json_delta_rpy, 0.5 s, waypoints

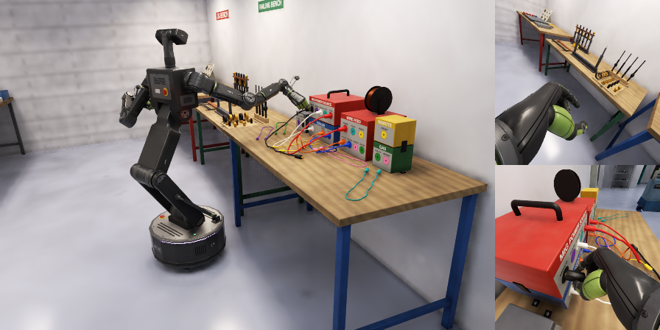R 623 -569 986, 53 -29 -80, -47 -88 1, 3, tips 9 39 122, 14 69 126, 7 45 63, -10 43 56, -22 42 51. L 159 442 972, 55 -60 -58, -74 -67 0, 19, tips 15 -23 124, 15 -71 125, 6 -43 74, -10 -41 65, -21 -39 60. Base. Camera -1281 -1877 1457, 67 66 -34, 69 -72 -5

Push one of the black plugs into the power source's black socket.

{"right": {"position": {"x": 11.7, "y": 0.4, "z": 0.0}, "rotation": {"roll": 0.0, "pitch": -0.5, "yaw": 1.1}, "grip": 0.00, "thumb": {"thumb_x": 10.4, "thumb_y": 35.4, "thumb_z": -20.6}, "index": {"index_x": 10.2, "index_y": -48.3, "index_z": -25.6}, "middle": {"middle_x": 0.0, "middle_y": 0.1, "middle_z": 0.0}, "ring": {"ring_x": -0.1, "ring_y": 0.3, "ring_z": -0.3}, "little": {"little_x": 0.6, "little_y": -0.8, "little_z": 0.2}}, "left": {"position": {"x": 2.2, "y": -0.1, "z": -0.2}, "rotation": {"roll": 0.0, "pitch": 0.1, "yaw": 0.0}, "thumb": {"thumb_x": -0.7, "thumb_y": 0.2, "thumb_z": 0.0}, "index": {"index_x": -0.3, "index_y": -0.2, "index_z": 0.0}, "middle": {"middle_x": -0.1, "middle_y": -0.1, "middle_z": -0.4}, "ring": {"ring_x": -0.1, "ring_y": 0.0, "ring_z": -0.7}, "little": {"little_x": 0.2, "little_y": 0.0, "little_z": 0.0}}}
